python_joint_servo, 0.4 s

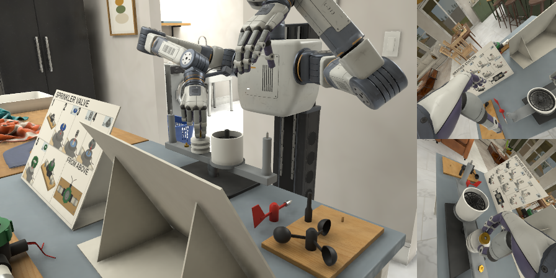R joints 109 23 -105 111 -105 50 -130, 480 58 140, 0 -1 -100, 66 75 -1, 34, tips 15 23 124, 24 71 126, 6 71 125, -10 40 65, -22 39 59. L joints 84 52 -34 110 71 -115 41, 502 291 347, 0 0 -100, -100 0 0, 96, tips 15 12 123, 21 -106 124, 4 -106 125, -13 -107 122, -28 -104 102. Torso joints 604. Camera 1124 820 417, -63 -72 -29, -74 67 -3
right.servo_j([1.895, 0.395, -1.828, 1.946, -1.824, 0.874, -2.275])
right.gripper.move(0.034)
right.move_thumb(0.015, 0.023, 0.124)
right.move_index(0.024, 0.071, 0.126)
right.move_middle(0.006, 0.071, 0.125)
right.move_ring(-0.010, 0.040, 0.065)
right.move_little(-0.022, 0.039, 0.059)
left.servo_j([1.467, 0.902, -0.601, 1.916, 1.238, -2.011, 0.719])
left.gripper.move(0.096)
left.move_thumb(0.015, 0.012, 0.123)
left.move_index(0.021, -0.106, 0.124)
left.move_middle(0.004, -0.106, 0.125)
left.move_ring(-0.013, -0.107, 0.122)
left.move_little(-0.028, -0.104, 0.102)
torso.move(0.604)

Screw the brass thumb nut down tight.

right.servo_j([1.885, 0.407, -1.824, 1.934, -1.786, 0.838, -2.370])
right.gripper.move(0.009)
right.move_thumb(0.015, 0.030, 0.124)
right.move_index(0.023, 0.064, 0.125)
right.move_middle(0.006, 0.066, 0.124)
right.move_ring(-0.010, 0.040, 0.066)
right.move_little(-0.022, 0.039, 0.060)
left.servo_j([1.467, 0.903, -0.601, 1.916, 1.238, -2.011, 0.718])
